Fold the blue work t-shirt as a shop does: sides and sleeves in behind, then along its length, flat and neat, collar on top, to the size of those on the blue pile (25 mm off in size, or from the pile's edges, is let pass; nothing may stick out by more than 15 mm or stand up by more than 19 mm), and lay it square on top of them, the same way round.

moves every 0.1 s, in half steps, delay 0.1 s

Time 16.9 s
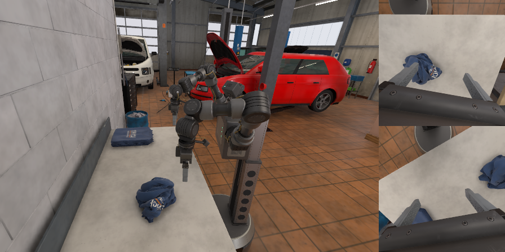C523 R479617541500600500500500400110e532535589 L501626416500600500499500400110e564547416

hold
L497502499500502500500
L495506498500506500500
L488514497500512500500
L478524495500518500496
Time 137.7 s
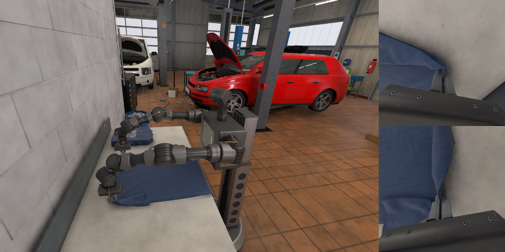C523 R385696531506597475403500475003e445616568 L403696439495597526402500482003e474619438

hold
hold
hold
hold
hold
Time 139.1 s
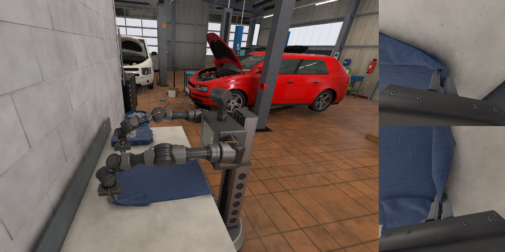C523 R384697531505597475403498475009e445616568 L402697438494597524402499482016e473619438

R491498500504500507519 L492496497495500504509
R493498499502500508500 L495498498494500505500
R496498500502500508510 L495498498495500507507
R496494502504500507500e498494505 L497496499494500505500
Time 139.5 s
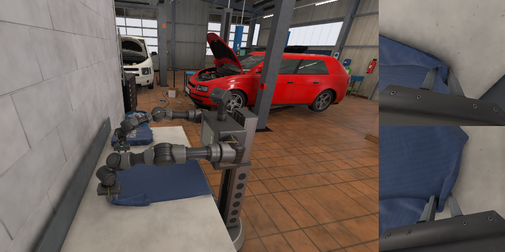C523 R382697530500597477403494475035e444614570 L401697438491597521402494482034e474618437

R498488501503500505504e501494502 L499488498495500503504
R501470502504500503500e501480502 L504470498
R504448505504502503504e506462504 L507448496496500502505
R509430505505502502500 L511432499496500500500e507452496
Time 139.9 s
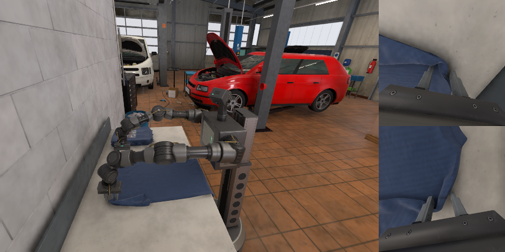C523 R382694531497598478404491475040e445613570 L400694438489598518402492482039e474614437

R512424507504500500505 L515424499495498498505e507452505
R516424510505500497500 L519424502496498495500
R520428513505502497506 L523426502497498495505
R529428513505502497500 L532426502497498495500
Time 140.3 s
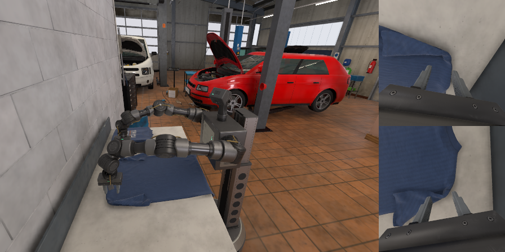C523 R384677533497598482403492475055e447599571 L404678437490598514402493481054e477601436

R537424515505502497505 L543424501497498495505
R545420520506502495500 L553420503495498494500
R552418524506502495505 L558418505496498493505
R557414526506502495500 L565414506496498493500
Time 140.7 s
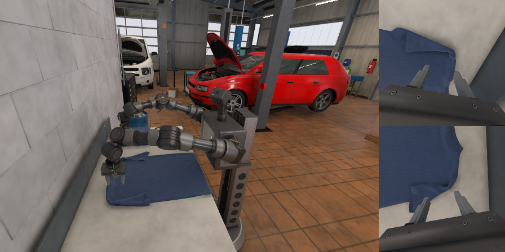C523 R392662536498599486403495476065e451585577 L413662438493599511402496480064e483587432

R562416527505502496504 L572414505496498493504
R563420525505502496500 L572418505
R559428525505502496500 L565428506497498495500e548436483
R542448517 L547450506e536452496
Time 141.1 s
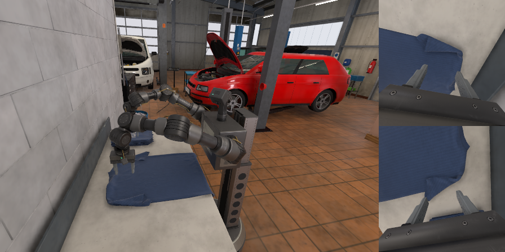C523 R403647541500599489403498478069e456575583 L425647439496599509402498479068e491576428

R526468512 L529468504e523468502
R510488506502500499500 L512488501e509488500
R501494502502500499500
hold
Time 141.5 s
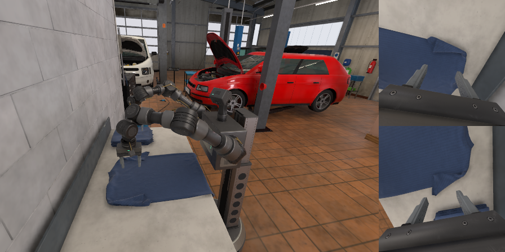C523 R409639544501600491402499478069e460569587 L432639440498600508402500478068e497569426

hold
hold
R502504499500504500500 L503502501499498498500
R502508499500508500500 L503506501499494498500
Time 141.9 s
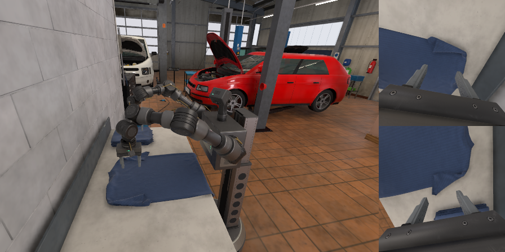C523 R409639543502600491402500478069e460569586 L432639440498600509402500478068e497569427

R504514498502514499500 L504514498499486498500
R504520498502520499500 L504520498500482500500
R506526495502526499500 L505526496500476500500
R505528497502530499497 L507528496499472498497e505506482
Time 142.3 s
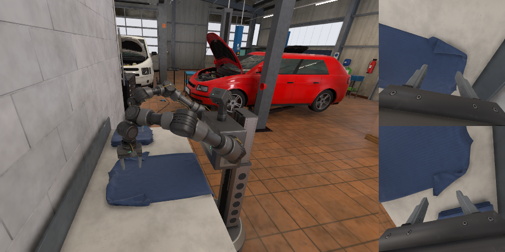C523 R410642543501600492401500489069e459571588 L432642439498600508405501469068e497571423

R507530496502532499500e495508512 L507530496499472498500e502506486
R507530496500532500497e496504511 L506530499497472499500
R507530496500532500500e495508509 L507530496499472498500
R506530495501530497500 L507530496499472498497
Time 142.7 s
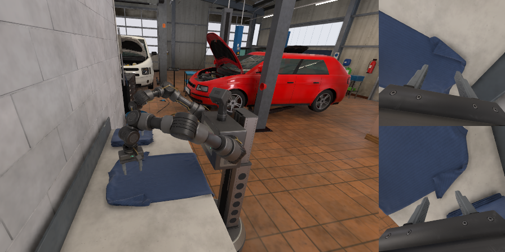C523 R411649542500600493401501512064e457573590 L434649439498600506413501450065e497574420

R506530495501532497500 L506530495499470498500
R506530495502532499497 L507532496499470498500
R505530497502532499500 L506530499499472498500
R508532498502530499500 L508530498499472498500
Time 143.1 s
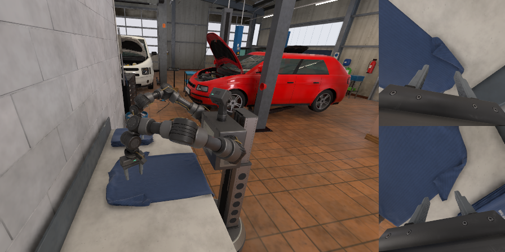C523 R412654541500600494405502531061e456576591 L435654438498600505424502435062e496577417

R507530496502530499500 L507528496499472498500
R507530496502532499497 L507530496497470499496
R506530495502532499500 L505530497497472499500
R507530496502532499500e493514499 L505530497499472498495
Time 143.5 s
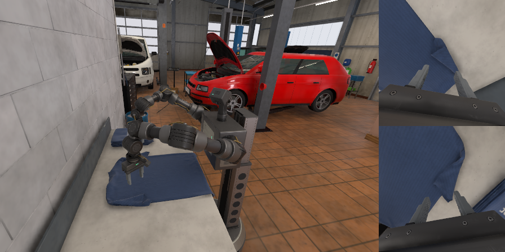C523 R414661541499600495416502554058e453582592 L436661438498600503441502420062e495582413

R507530496502532499500e492512497 L507530496499472498500
R507528496502530499500e492516497 L507530496499472498500
R507530496502530499500e490520498 L508530498499472498500
R507532496501532497496 L507530496499470498497e499510494
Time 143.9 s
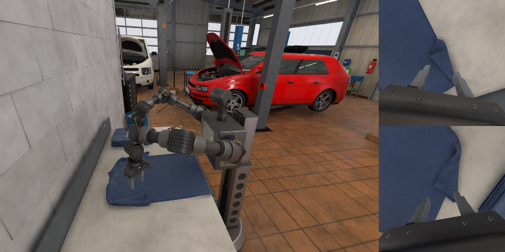C523 R415667540499600497430501571058e451585591 L438667437499600502458502409057e494586411

R506530495501532497500 L507528496499470498500e498506496
R507530496502530499500 L507530496499472498500
R507530496502530499500 L507532496497472499500
R507530496502532499497e494516496 L507530496497472499497
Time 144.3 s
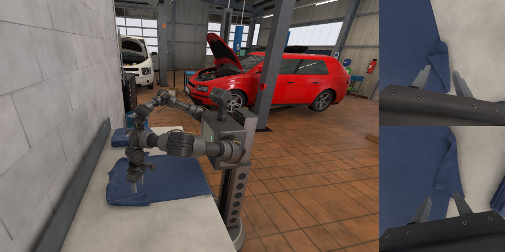C523 R416673539500600498445501583054e449588591 L439672436500600502475501403054e494588410

R507530496502532499500e495514494 L508530498499472498500
R507528496502530499500 L508528498499472498500
R507528496502528499500 L507526496500474500500
R505524497500524500500 L505522497500478500500
